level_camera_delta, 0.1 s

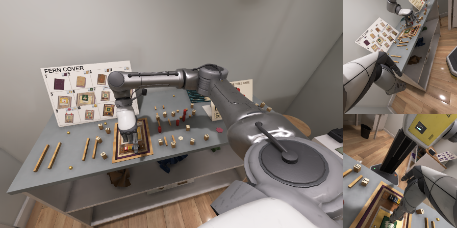R -152 466 366, 1 100 0, 22 0 -97, 74, tips 9 -10 133, 17 112 134, 7 47 80, -11 43 71. L -598 387 41, 0 100 0, -42 0 -91, 11, tips 15 -31 134, 17 -69 136, 7 -47 80, -11 -44 71. Base. Head -35 41. Camera 539, 0 66 75, 100 0 0

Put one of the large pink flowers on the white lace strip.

R520501506500500500491t502509501i500495501m500500500r500500500 L500500500500500500501t499500500i500500500m499500500r500500500 B500500500 E501500
